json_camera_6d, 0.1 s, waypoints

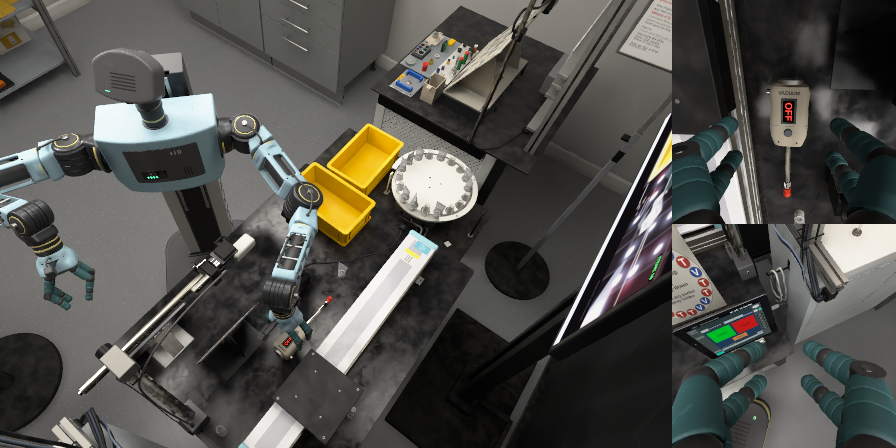R -636 179 1103, 22 87 44, -88 37 -29, 35, tips 18 -25 131, 19 25 131, -19 25 131, -19 -25 131. L -126 290 1219, 3 59 81, -77 -50 39, 84, tips 19 50 131, 19 -50 131, -19 -50 131, -19 50 131. Base. Camera 2110, 5 -53 -85
{"right": {"position": [-0.636, 0.179, 1.103], "rotation": [0.413, 0.324, -0.851, -0.884, 0.368, -0.289], "gripper": 0.035, "thumb": [0.018, -0.025, 0.131], "index": [0.019, 0.025, 0.131], "middle": [-0.019, 0.025, 0.131], "ring": [-0.019, -0.025, 0.131]}, "left": {"position": [-0.126, 0.290, 1.219], "rotation": [-0.637, 0.633, -0.440, -0.771, -0.504, 0.390], "gripper": 0.084, "thumb": [0.019, 0.050, 0.131], "index": [0.019, -0.050, 0.131], "middle": [-0.019, -0.050, 0.131], "ring": [-0.019, 0.050, 0.131]}, "base": [0.000, 0.000, 0.000]}

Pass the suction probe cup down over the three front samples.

{"right": {"position": [-0.635, 0.178, 1.103], "rotation": [0.412, 0.331, -0.849, -0.885, 0.367, -0.287], "gripper": 0.035, "thumb": [0.018, -0.026, 0.131], "index": [0.019, 0.026, 0.131], "middle": [-0.019, 0.026, 0.131], "ring": [-0.019, -0.026, 0.131]}, "left": {"position": [-0.126, 0.288, 1.216], "rotation": [-0.636, 0.636, -0.437, -0.771, -0.505, 0.388], "gripper": 0.084, "thumb": [0.019, 0.050, 0.131], "index": [0.019, -0.050, 0.131], "middle": [-0.019, -0.050, 0.131], "ring": [-0.019, 0.051, 0.131]}, "base": [0.000, 0.000, -0.001]}
